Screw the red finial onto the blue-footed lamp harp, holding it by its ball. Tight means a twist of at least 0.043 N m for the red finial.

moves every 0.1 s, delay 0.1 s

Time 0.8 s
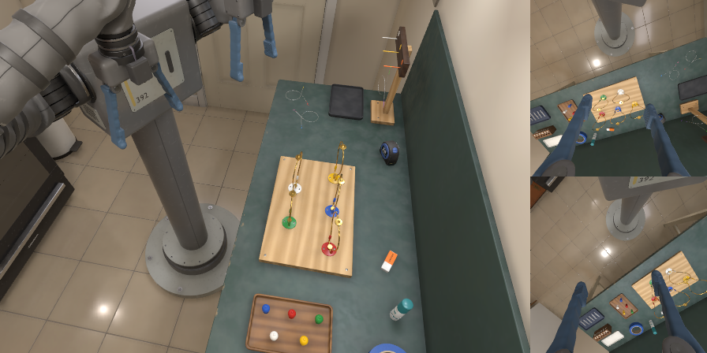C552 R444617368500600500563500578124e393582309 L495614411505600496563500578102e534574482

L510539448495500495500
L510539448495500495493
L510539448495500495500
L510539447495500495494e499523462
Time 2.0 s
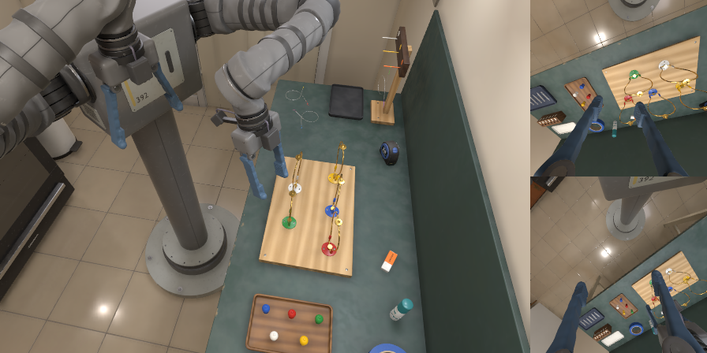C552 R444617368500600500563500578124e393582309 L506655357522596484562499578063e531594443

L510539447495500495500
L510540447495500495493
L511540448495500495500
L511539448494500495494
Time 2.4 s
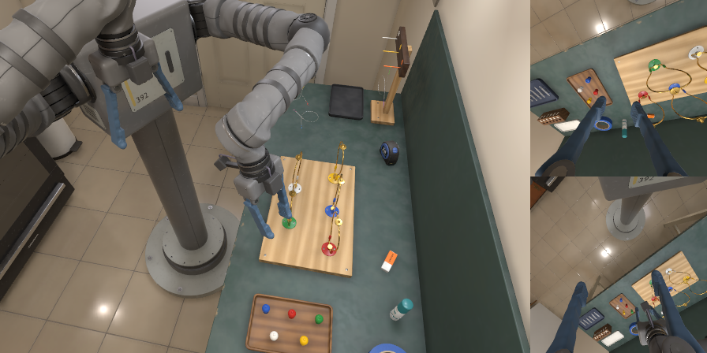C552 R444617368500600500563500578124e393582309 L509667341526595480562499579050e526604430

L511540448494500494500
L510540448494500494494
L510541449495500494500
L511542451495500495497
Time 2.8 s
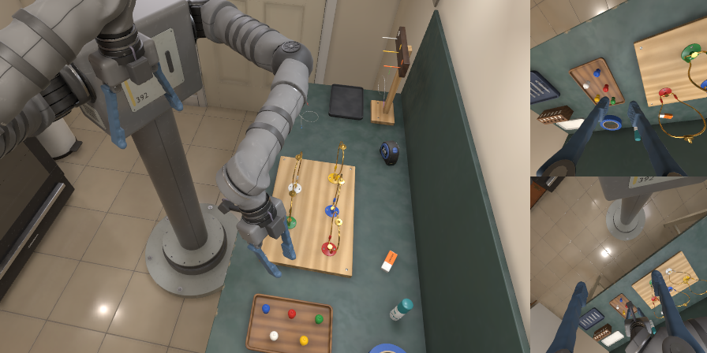C552 R444617368500600500563500578124e393582309 L513683321532591475562499579038e517614419

L511540458495500495500
L510537468495501495500
L508532480496501495500
L507526488496500496500
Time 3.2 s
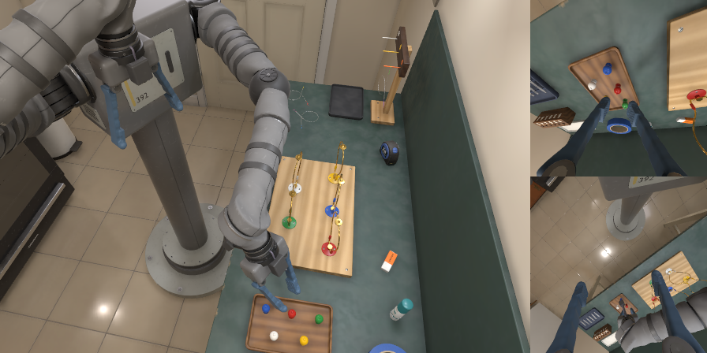C552 R444617368500600500563500578124e393582309 L517696308537589472562500579035e503625409

L505518494
L503510497
hold
hold
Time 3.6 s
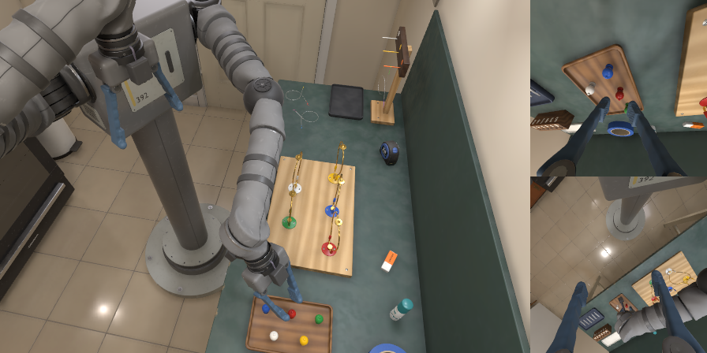C552 R444617368500600500563500578124e393582309 L518702305539587469562500579035e500630407

hold
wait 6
L503506499
L506513498
L506518497
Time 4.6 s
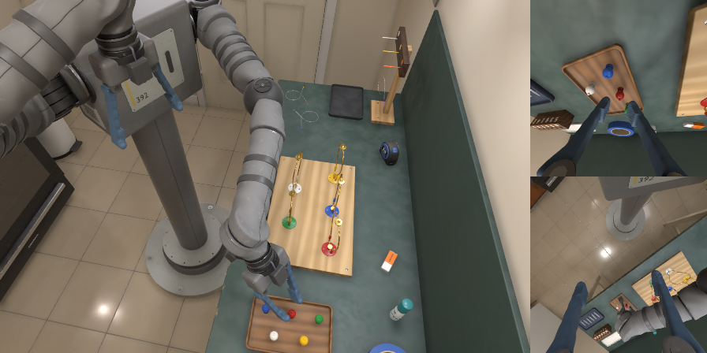C552 R444617368500600500563500578124e393582309 L519703305539587469562500579035e500631407

L505518497
L503515497
L503512498
hold
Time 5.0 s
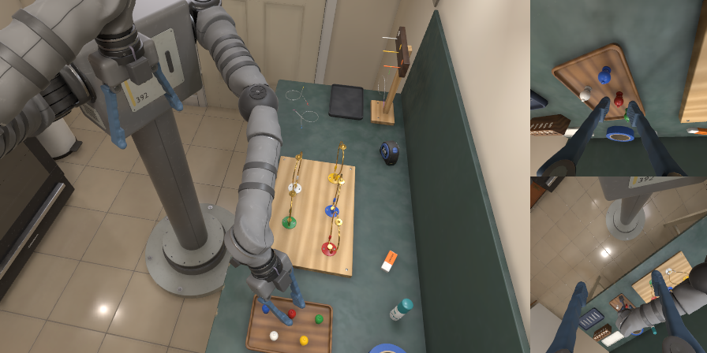C552 R444617368500600500563500578124e393582309 L520708304539587469562500579035e496635406

hold
hold
L500500500500500500465
hold
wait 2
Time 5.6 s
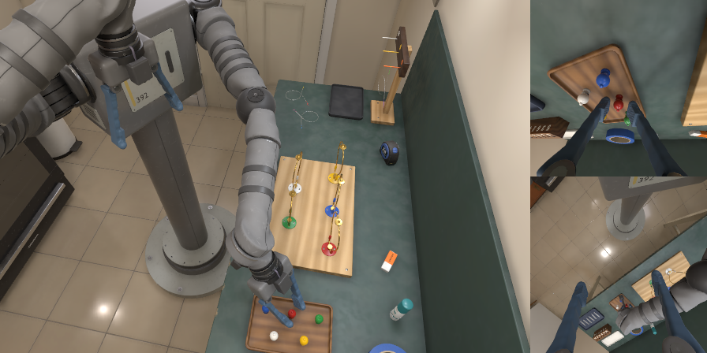C552 R444617368500600500563500578124e393582309 L521710304539587469562500579035e495636406

hold
hold
hold
hold
L498491501e506498503
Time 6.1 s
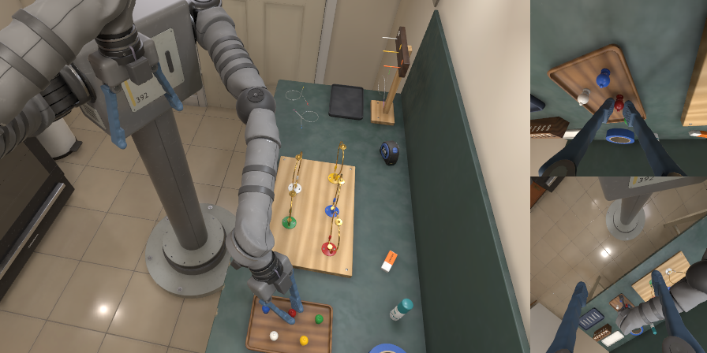C552 R444617368500600500563500578124e393582309 L521710304539587469562500579018e495636406

L496481503
L495469506
L496460510500498500500
L501453520501494500500
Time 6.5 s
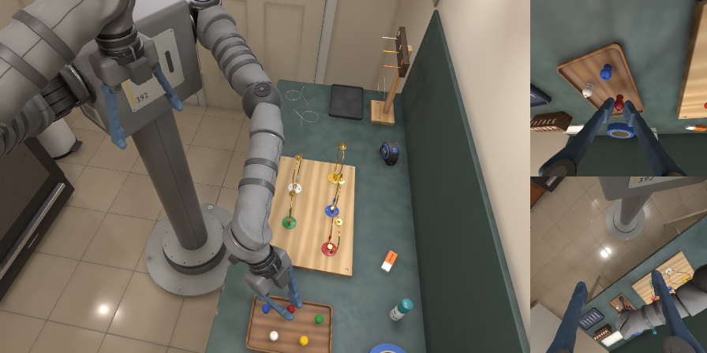C552 R444617368500600500563500578124e393582309 L519703305540586469562500579018e499633407

L508450530501489500500
L516452539501484501500
L522455544501481501500
L526458547501479501500
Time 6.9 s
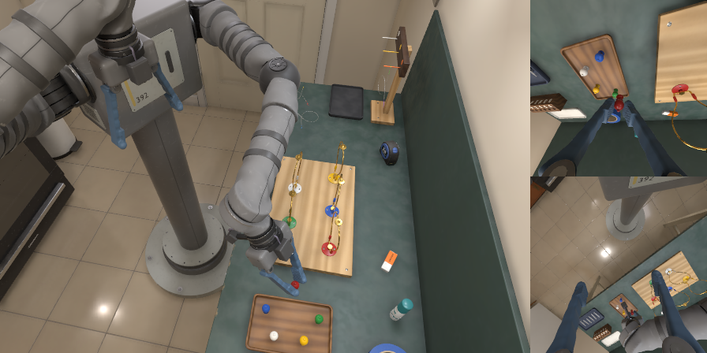C552 R444617368500600500563500578124e393582309 L522686315543586474551501586018e509621413

L527460548501478500500e522460522
L528461549501478500500
L528461549501477500500
L528465551501477501500
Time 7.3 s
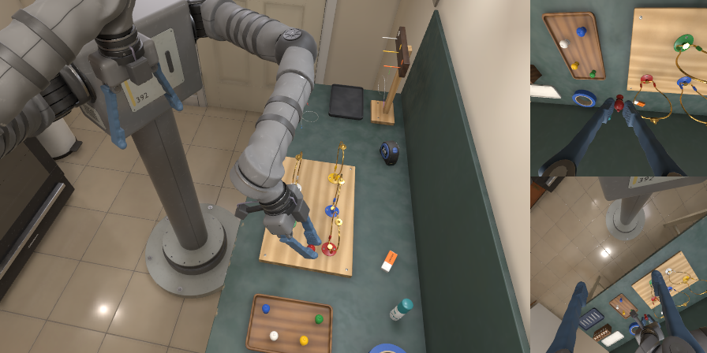C552 R444617368500600500563500578124e393582309 L531672332549586485528501596018e518608421

L528469553501476501500
L528477555501476500500
L527484556501476500500e517484528
L527492558502476500500e518490529
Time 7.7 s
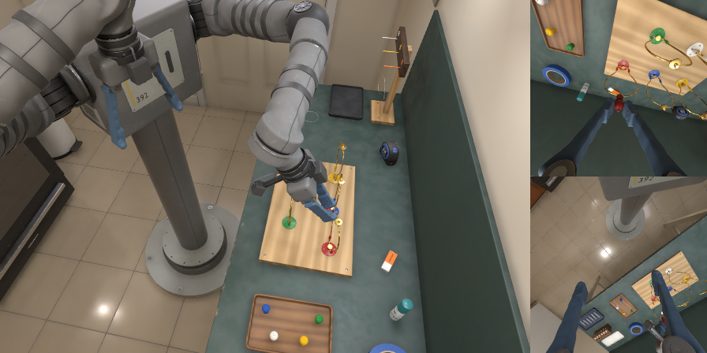C552 R444617368500600500563500578124e393582309 L540662350550586499501501600018e525597431

L526497558501476501500
L524500555501478501500
L522502550501480500500
L518505541501483500500
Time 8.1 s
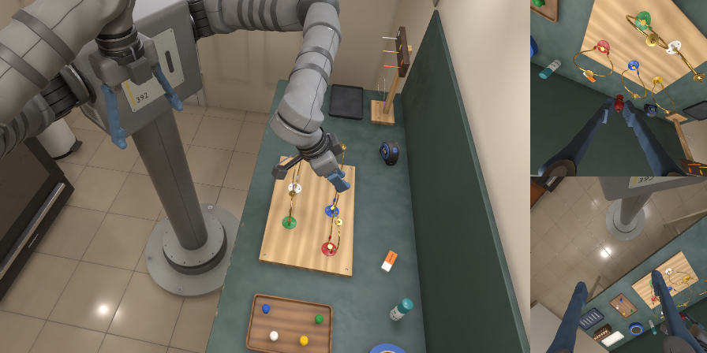C552 R444617368500600500563500578124e393582309 L549661370548587512474501597018e531594442

L513508531501487500500
L508512518501492500500
L504514509
L501511503
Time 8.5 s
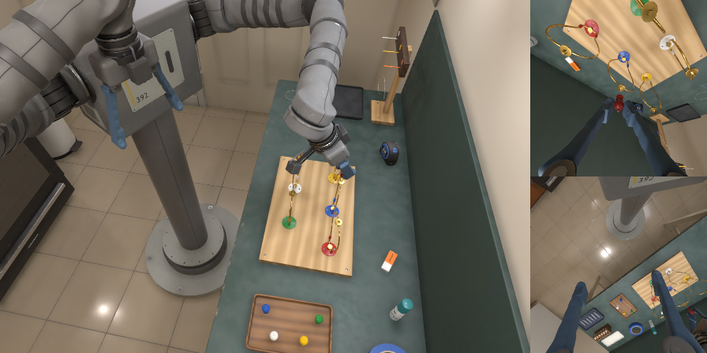C552 R444617368500600500563500578124e393582309 L553664380546587520461500592018e534594448

hold
hold
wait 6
L500501499499500500500
L499503498498500500500
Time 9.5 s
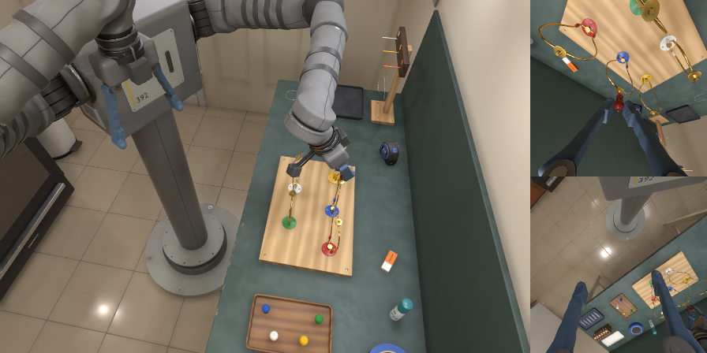C552 R444617368500600500563500578124e393582309 L553666380546586520460500592018e535596448

L499504499
L500504499
L500503500
L500503500
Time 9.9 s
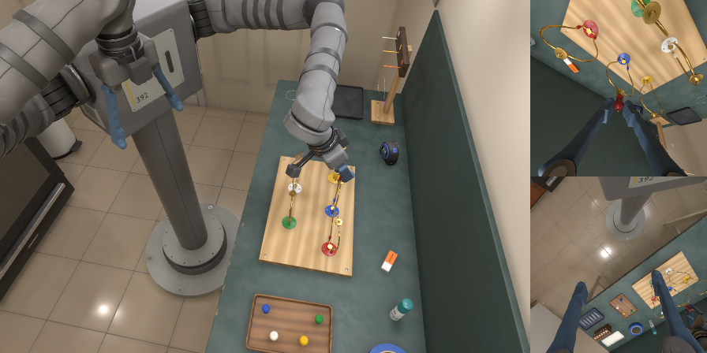C552 R444617368500600500563500578124e393582309 L553667380546587519460501592018e535597449

L500503500
L500503500500501500500
L500501500500508500500
L500501499500516500500e507504514
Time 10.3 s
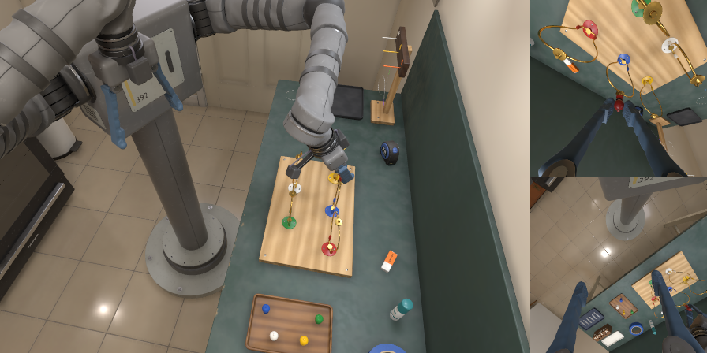C552 R444617368500600500563500578124e393582309 L553668380546587519460501592018e535597449

L500501499500521500500
L500501499500523500500
L500501498500524500500
L500501498500525500500
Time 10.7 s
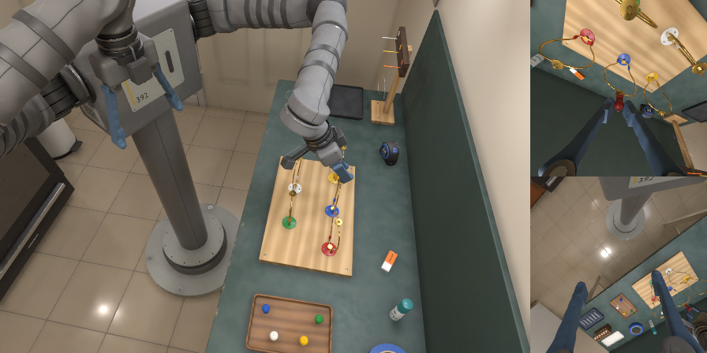C552 R444617368500600500563500578124e393582309 L553668379549587508481502598018e538598455

L500501498500525500500
L500501498500524500500
L499501498501524500500
L499500498501524500500
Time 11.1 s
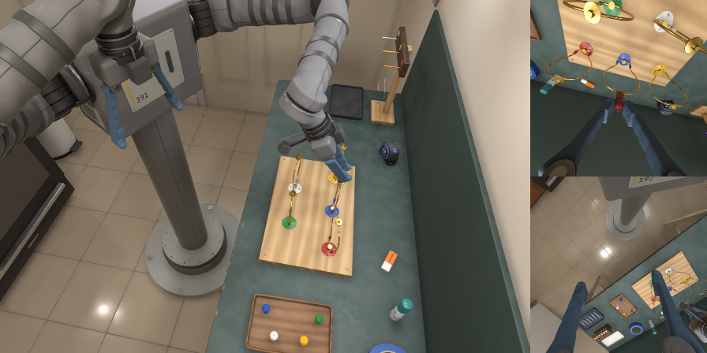C552 R444617368500600500563500578124e393582309 L553668379549587493511502599018e541599464

L499500498500524500500
L499500498500524500500
L499499498500524500500
L498499498501524500500
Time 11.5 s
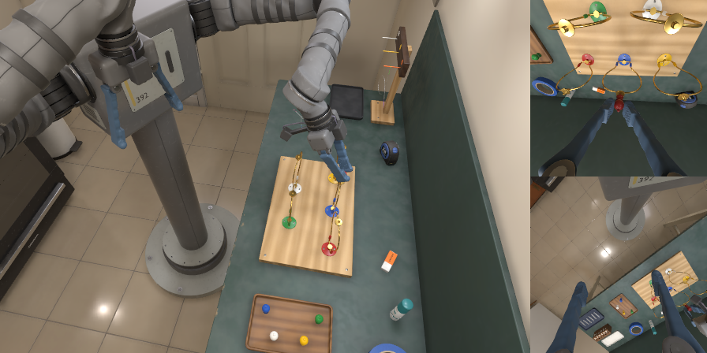C552 R444617368500600500563500578124e393582309 L553668379545587479539502592018e543600473

L498499498500524500500
L498498499500523499500e503509522
L498498499500516499500
hold
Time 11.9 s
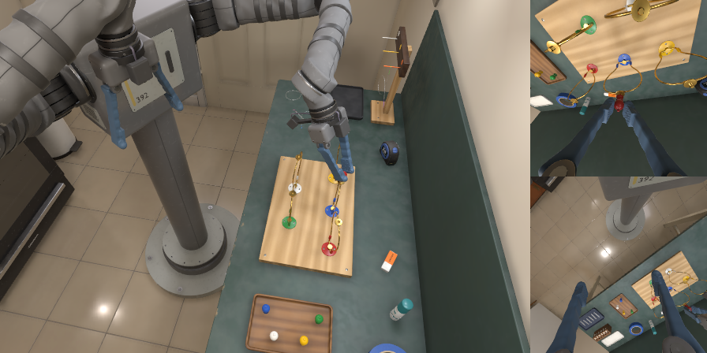C552 R444617368500600500563500578124e393582309 L553668378537587467563502577018e544603481

L499498499500503500500
hold
hold
hold
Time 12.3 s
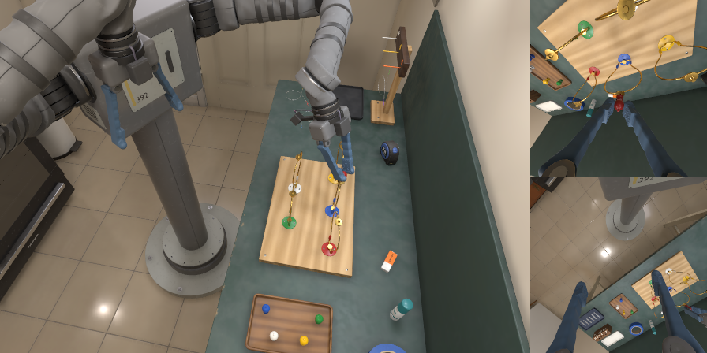C552 R444617368500600500563500578124e393582309 L553668378535587464569502572018e545604483

L499499500506496505511
L499500501511493510500
L498501502514490514500
L498501502514489516500
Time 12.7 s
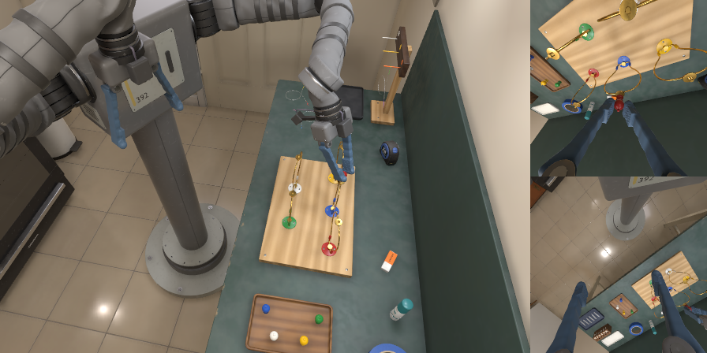C552 R444617368500600500563500578124e393582309 L553668378532590470567502575018e544603480

L497501503514489517500
L498501502514489517500
L498501502513489517500
L498501501511486517500
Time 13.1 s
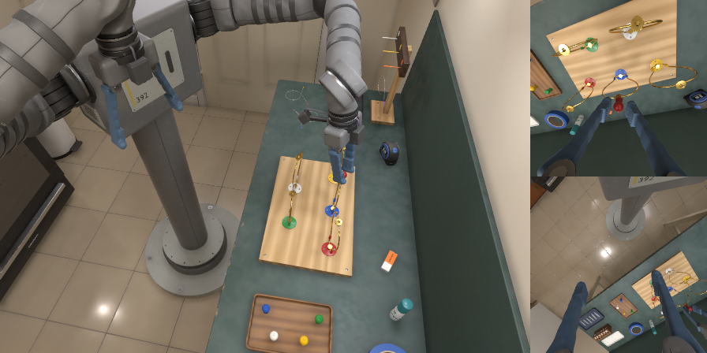C552 R444617368500600500563500578124e393582309 L552669379515598489556501583029e542600470

L499501501507471513500
L500501501503453507500
L500500500501441502500
L500500500500435500500
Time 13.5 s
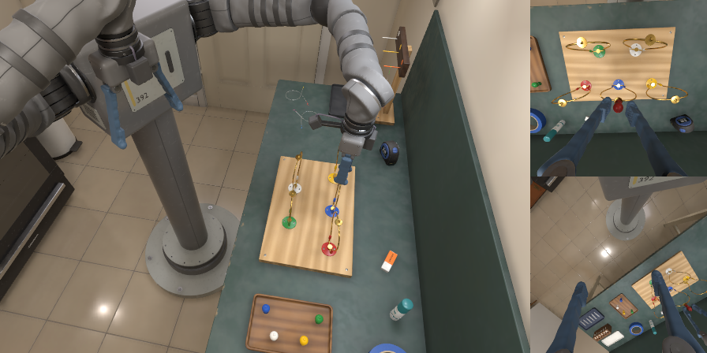C552 R444617368500600500563500578124e393582309 L552669379500600499536500593029e541600462

L500500500500434500500
L500500501500434500500e502512501
L500500500500434500500
L500500500500434500500
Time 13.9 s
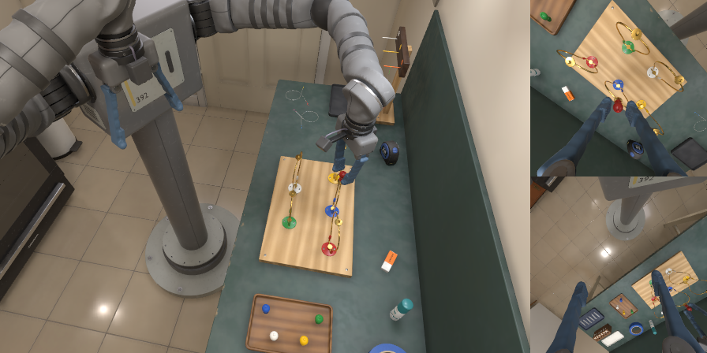C552 R444617368500600500563500578124e393582309 L551669379500600500452500588029e541603462

L501500500500433499500
L500500500500433500500
L500500500500433500500
L500500500500434500500
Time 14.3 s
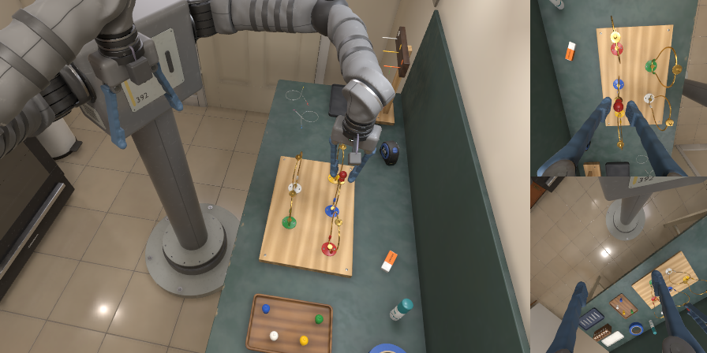C552 R444617368500600500563500578124e393582309 L552669379500600500404500527029e542607462

L500500500500434500500e501513498
L500500500500434500500e501514498
L500501500500433500500e500515498
L500500500500433500500e500513498
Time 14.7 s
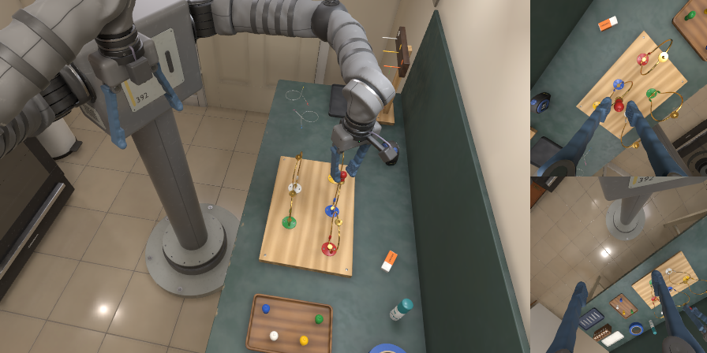C552 R444617368500600500563500578124e393582309 L552669379500600500413500450029e542611462

L500500500501433500500e500513497
L500500500501434500500
L500501500501434500500
L500500500500434500500
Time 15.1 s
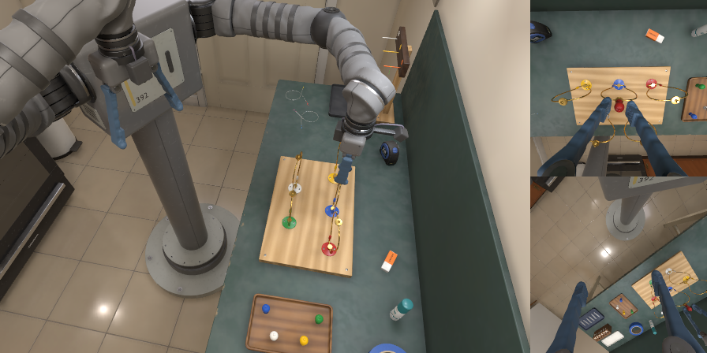C552 R444617368500600500563500578124e393582309 L552669379500600500466500406029e542616462

L500500500500433500500
L500500500500433500500
L500501500501434500500e499506498
L500500500501434500500e500501499
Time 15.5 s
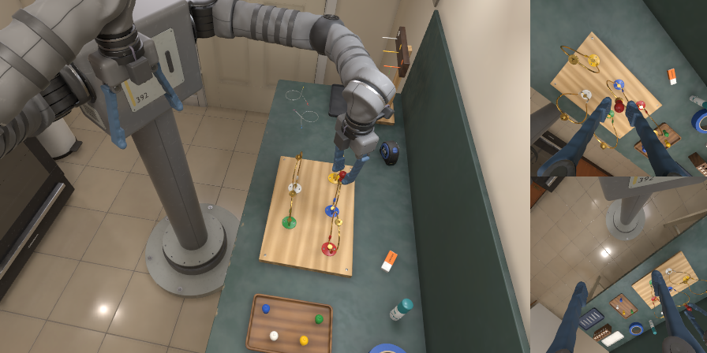C552 R444617368500600500563500578124e393582309 L552669379500600500553500415029e542620461

L500500500501434500500e500499500
L500500500500433500500e500501500
L500500500500433500500
L500500500500436500487
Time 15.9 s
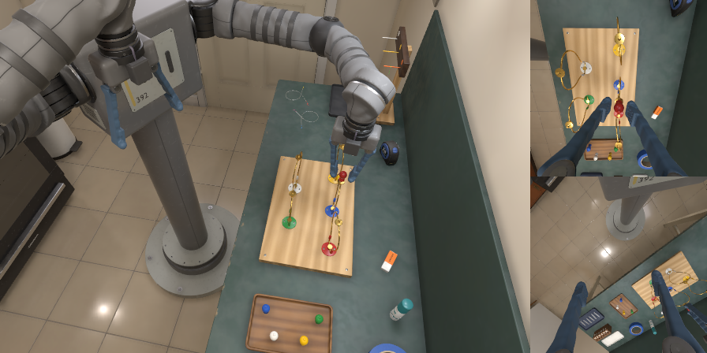C552 R444617368500600500563500578124e393582309 L552669379500600500598500478029e542621461

L500500500500451500500
L500500500500468500500
hold
L500500500500494500500
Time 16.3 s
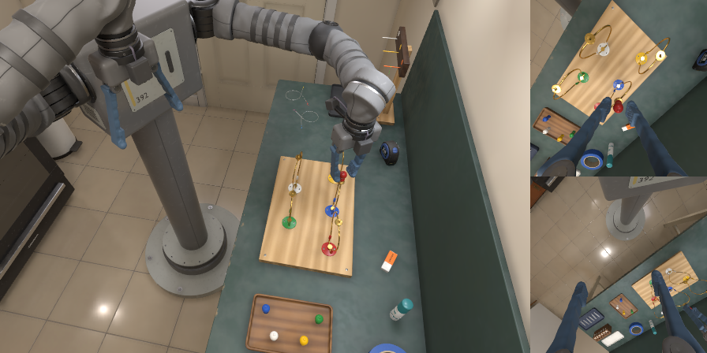C552 R444617368500600500563500578124e393582309 L552669379500600500592500539029e542623460

hold
hold
hold
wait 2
L500500500500523500500
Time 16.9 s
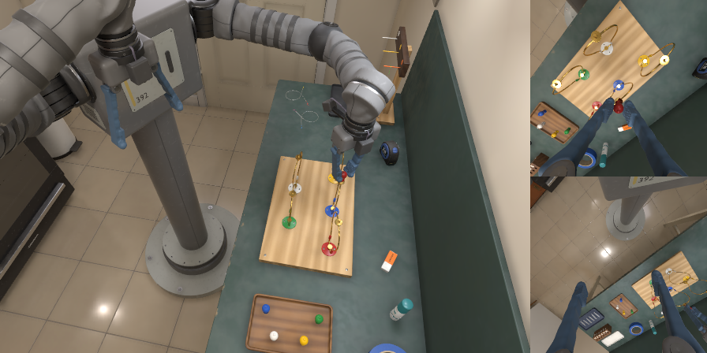C552 R444617368500600500563500578124e393582309 L551669379500600500590500544019e542624460

L500500500500546500500
L500500500500563500500
L500500500500568500500
L500500500500569500500
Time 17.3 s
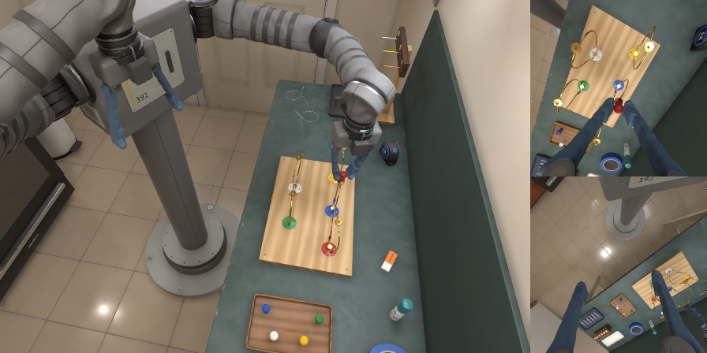C552 R444617368500600500563500578124e393582309 L552669380500600500600500503019e542621461

L500500500500569500500
L499500500500570500500
L499500500500570500500e500489502
L499500500500570500500
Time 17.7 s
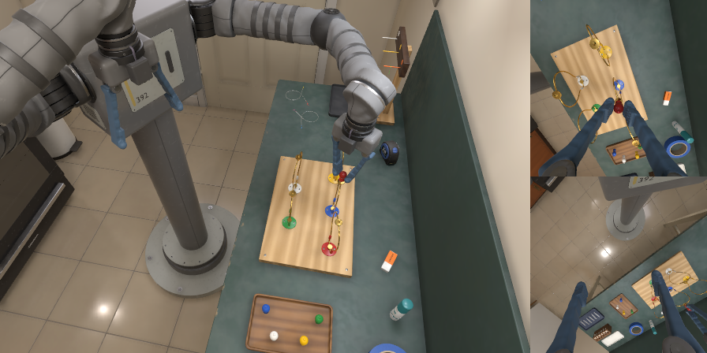C552 R444617368500600500563500578124e393582309 L552669379500600500570500428019e542615462

L499500500500569500500
L498500500500569500500
L498500501500569500500
L498500501500570500500
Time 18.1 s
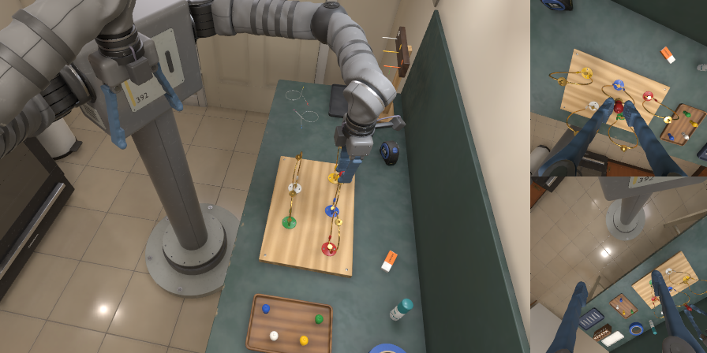C552 R444617368500600500563500578124e393582309 L552669379500600500494500400019e542611462

L498500501500570500500
L498500502500570500500
L499500502500570500500
L499500502501569500500
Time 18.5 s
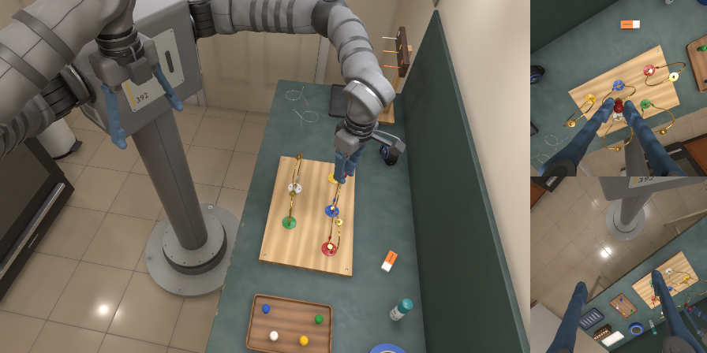C552 R444617368500600500563500578124e393582309 L552669379500600500429500430019e542606462

L499500502501569500500
L499500502501569500500
L500500502500569500500e499494501
L500500502500570500500e499495501
